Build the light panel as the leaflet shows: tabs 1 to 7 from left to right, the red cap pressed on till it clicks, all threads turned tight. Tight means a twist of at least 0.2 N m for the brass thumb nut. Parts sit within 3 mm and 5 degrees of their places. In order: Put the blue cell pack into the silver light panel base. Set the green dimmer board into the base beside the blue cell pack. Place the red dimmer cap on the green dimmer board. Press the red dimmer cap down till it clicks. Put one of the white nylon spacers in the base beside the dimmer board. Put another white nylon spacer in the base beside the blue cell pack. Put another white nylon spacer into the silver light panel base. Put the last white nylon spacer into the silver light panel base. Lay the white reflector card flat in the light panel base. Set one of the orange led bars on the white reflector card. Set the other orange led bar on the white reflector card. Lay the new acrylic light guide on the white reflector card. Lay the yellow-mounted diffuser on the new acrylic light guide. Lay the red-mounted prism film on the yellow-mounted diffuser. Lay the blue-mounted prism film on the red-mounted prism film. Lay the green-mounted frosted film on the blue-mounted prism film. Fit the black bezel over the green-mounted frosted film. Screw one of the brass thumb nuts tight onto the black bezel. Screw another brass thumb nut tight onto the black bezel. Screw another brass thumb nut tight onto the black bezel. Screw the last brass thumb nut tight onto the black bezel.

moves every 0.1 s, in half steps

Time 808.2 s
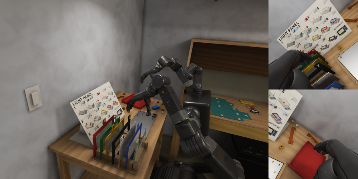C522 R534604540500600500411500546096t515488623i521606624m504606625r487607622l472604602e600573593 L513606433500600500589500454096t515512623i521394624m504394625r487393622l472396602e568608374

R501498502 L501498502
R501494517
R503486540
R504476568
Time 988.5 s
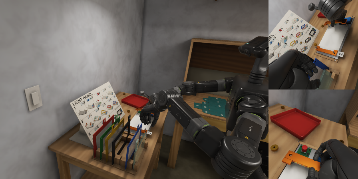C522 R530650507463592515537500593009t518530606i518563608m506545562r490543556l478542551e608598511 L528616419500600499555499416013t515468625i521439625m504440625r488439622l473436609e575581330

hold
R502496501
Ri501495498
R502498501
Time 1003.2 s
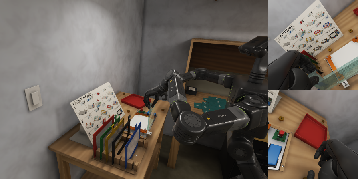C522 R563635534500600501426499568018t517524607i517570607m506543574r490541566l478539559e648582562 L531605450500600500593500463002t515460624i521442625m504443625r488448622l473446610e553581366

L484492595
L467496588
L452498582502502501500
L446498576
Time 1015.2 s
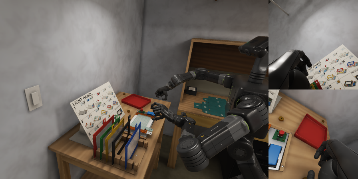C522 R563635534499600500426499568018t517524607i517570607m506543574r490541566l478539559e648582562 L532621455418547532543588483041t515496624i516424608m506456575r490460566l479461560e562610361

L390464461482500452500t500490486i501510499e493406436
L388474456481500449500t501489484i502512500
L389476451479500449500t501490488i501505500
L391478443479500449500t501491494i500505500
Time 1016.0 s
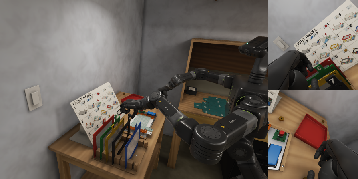C522 R563635534500600501426499568018t517524607i517570607m506543574r490541566l478539559e648582562 L492614431468594512588534467009t517471607i518436608m506457574r490460566l479461560e563582345

L423482412481500449500t500503500i500501500m501500500
L427486413482500452500t500499500m500500501
L444504433486500461500i500499500m500500501
L465526455490502475500
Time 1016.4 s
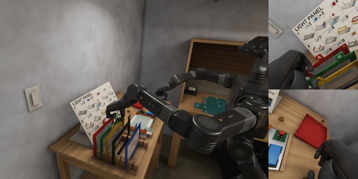C522 R563635534500600501426499568018t517524607i517570607m506543574r490541566l478539559e648582562 L480613415497600502593504464009t517471607i518437608m506457575r490460566l479461560e560576349

L486530477
L496516491497500497500t500499500
hold
hold
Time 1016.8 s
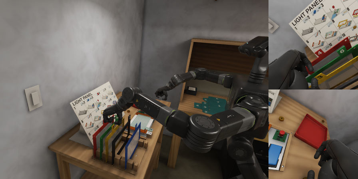C522 R563635534500600501426499568018t517524607i517570607m506543574r490541566l478539559e648582562 L478617413500600500593500464008t517469607i518437608m506457575r490460566l479461560e559577351

hold
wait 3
L504496501
L505496504
hold
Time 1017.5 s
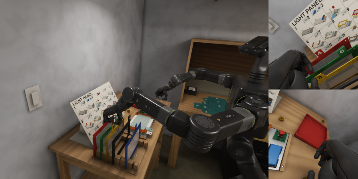C522 R563635534500600501426499568018t517524607i517570607m506543574r490541566l478539559e648582562 L478617413500600500593500464007t517469606i518437608m506457575r490460566l479461560e559577351

L503496503
hold
hold
L502510501
L502524501
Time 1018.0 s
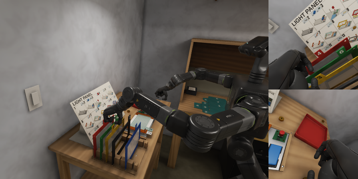C522 R563635534500600501426499568018t517524607i517570607m506543574r490541566l478539559e648582562 L478617414500600500593500464007t517469606i518437608m506457575r490460566l479461560e559577351

L504532501
L504530501
L504526501
L502524501
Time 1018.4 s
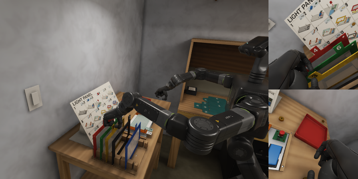C522 R563635534500600501426499568018t517524607i517570607m506543574r490541566l478539559e648582562 L478624414500600500593500464007t517469606i518437608m506457575r490460566l479461560e559579351

L502514501
L504508501
hold
Lt500498500i500503500
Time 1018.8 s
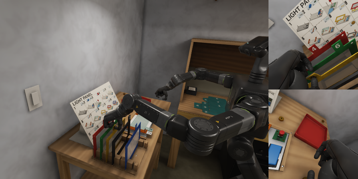C522 R563635534499600501426499568018t517524607i517570607m506543574r490541566l478539559e648582562 L479626414500600500593500464007t517469607i518437608m506457574r490460566l479461560e559580351

Lt500495500i500505500r500500501
hold
Li500505500
Lt501503500i501505500
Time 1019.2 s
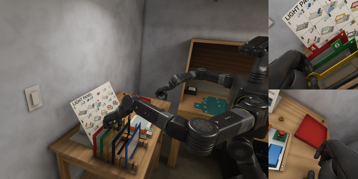C522 R563635534500600501426499568018t517524607i517570607m506543574r490541566l478539559e648582562 L479626414500600500593500464001t517466607i518441608m506457575r490460566l479461560e559580351

Li501505500
Li500505500
Lt500498499i500501499
Lt500491496i501506496m500500498r500500498l500500498
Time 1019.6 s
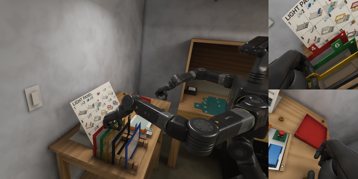C522 R563635534500600501426499568018t517524607i517570607m506543574r490541566l478539559e648582562 L478626414500600500593500464001t518468607i519447608m506457574r490460566l479461560e559580351

Lt499495500i500502500m500499500r500500499l501500500
Lt500499500i500501500
Lt501494497i501504498m500500498r500500499l500500499
Lt502487492i503510492m500500497r500500497l500500497
Lt502484491i503513491
